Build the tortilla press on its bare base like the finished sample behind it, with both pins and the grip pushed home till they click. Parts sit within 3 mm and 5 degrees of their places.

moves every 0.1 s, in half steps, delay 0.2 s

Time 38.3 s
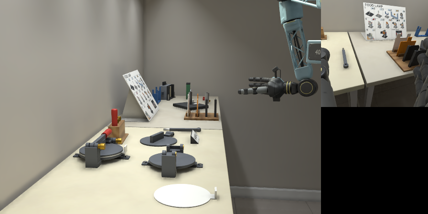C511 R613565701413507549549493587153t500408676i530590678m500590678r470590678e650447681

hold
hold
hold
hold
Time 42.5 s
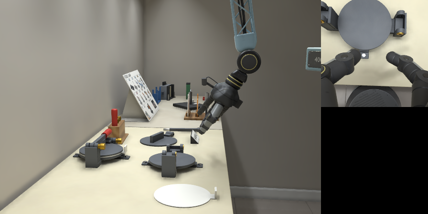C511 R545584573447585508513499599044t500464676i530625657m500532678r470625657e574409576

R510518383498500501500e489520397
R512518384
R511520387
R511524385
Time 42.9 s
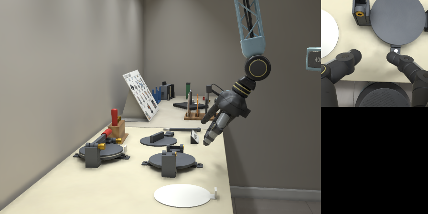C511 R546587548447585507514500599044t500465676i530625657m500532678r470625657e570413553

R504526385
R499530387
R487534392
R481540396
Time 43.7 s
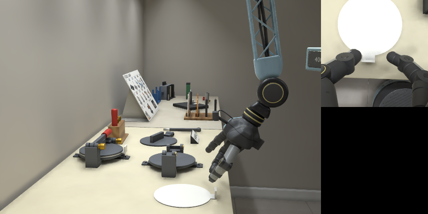C511 R544602503447585508514500599044t500465676i530625657m500532678r470625657e572429512

R497506493
hold
hold
hold
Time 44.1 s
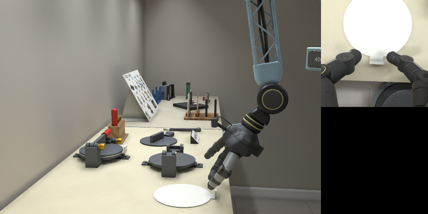C511 R543604501447585507514500599044t500465676i530625657m500532678r470625657e571431511

R501502502
R508506504499500498500
R513512506
R514520508
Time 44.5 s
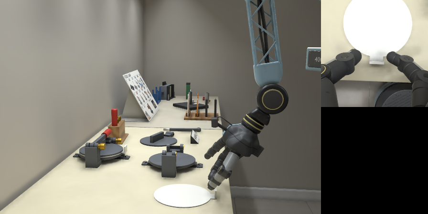C511 R543604501447585507513500599044t500465676i530625657m500532678r470625657e571431511

R513526506
R508530504
R503528503
R501522502
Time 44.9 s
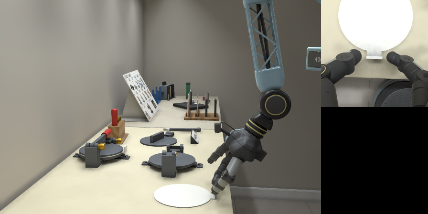C511 R546609502448585507514500599044t500465676i530625657m500532678r470625657e569435511

R500516500
hold
R498502501
Rt500501500m500498500
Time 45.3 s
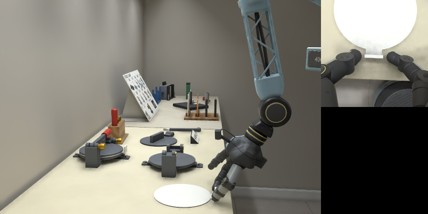C511 R546613502448585507514500599044t500465676i530625657m500532678r470625657e567440511

Rt500505500m500495500
Rt500508500m500491500
Rt500510500m500490500
Rt500506500m500495500
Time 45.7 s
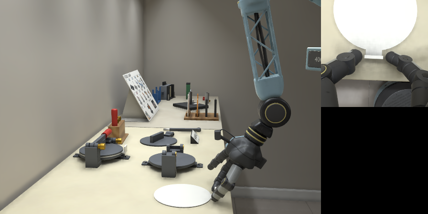C511 R546614502448585507514500599039t500467676i530625657m500529678r470625657e567441511

Rt500499500m500499499
Rt500511496i500496503m500480492r500496503
Rt500524490i500493506m500462481r500493506
R500498500t500533484i500492506m500452472r500492506
R500492500i500492506r500492506
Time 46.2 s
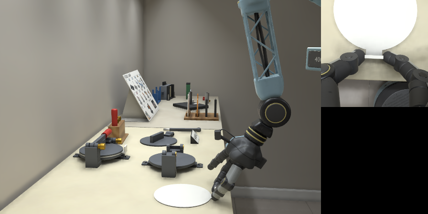C511 R546614502448585507514500599028t500472676i530624657m500523678r470624657e567441511

R502482499t500533485i500492506r500492506
R500464500t500532486i500492505r500492505
R500452500i500492505r500492505
R501452502i500492505r500492505
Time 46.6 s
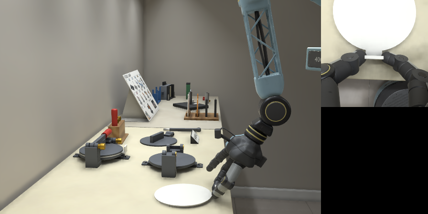C511 R546612502448585507513500599025t500474674i530614665m500522677r470614665e567439511

R500462500i500492504r500492504
R500478500i500492504r500492504
Ri500493504r500493504
hold
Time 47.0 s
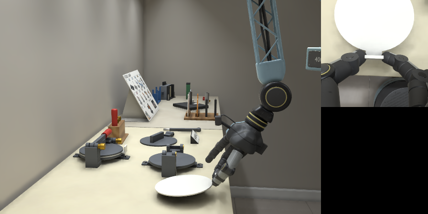C511 R546602502448585507513500599025t500474675i530604671m500522677r470604671e571429513

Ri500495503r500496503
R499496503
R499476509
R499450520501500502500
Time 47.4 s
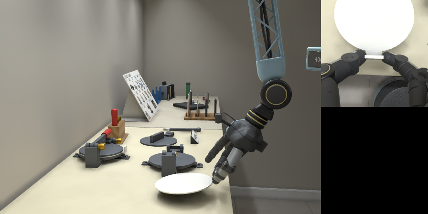C511 R546602502448585507514500599025t500474675i530597675m500522677r470597675e572428513

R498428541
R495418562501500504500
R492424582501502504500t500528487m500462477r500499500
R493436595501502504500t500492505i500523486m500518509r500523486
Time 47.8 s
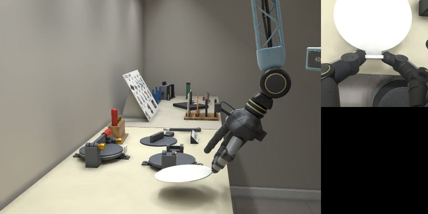C511 R546592507447585507513500599009t500479673i530595676m500512674r470595676e576419518

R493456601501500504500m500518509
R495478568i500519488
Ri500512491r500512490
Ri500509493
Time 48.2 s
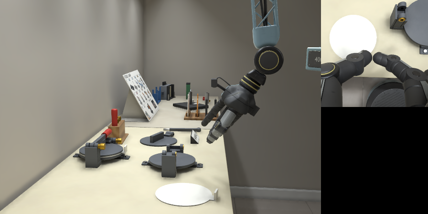C511 R544578526445583508514500599007t500482674i530611667m500512675r470613667e580406533

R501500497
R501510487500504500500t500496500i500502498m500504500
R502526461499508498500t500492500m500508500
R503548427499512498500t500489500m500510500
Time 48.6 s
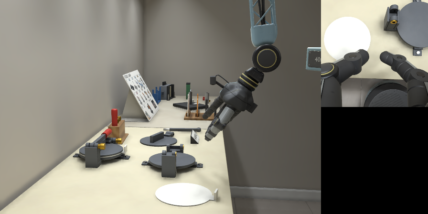C511 R544577529445583508514499599019t500478676i530625657m500520678r470624658e580405536

R505566404499516498500t500490500m500509500
R505578400499518496500
R505586404499518496500t500497500
R505576428499516498500
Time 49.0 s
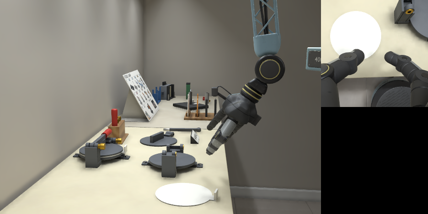C511 R544587516446584512522500597038t500468676i530624657m500529678r470624657e577414522

R505558456499510498500
R502536478499506498500
R500520489
R500510494
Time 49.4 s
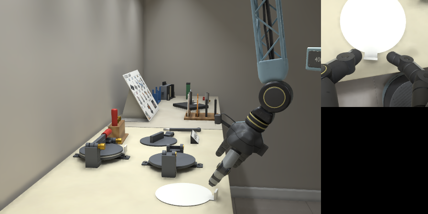C511 R546604499450585518534499594043t500466676i530625657m500532678r470624657e574432506

hold
hold
hold
hold
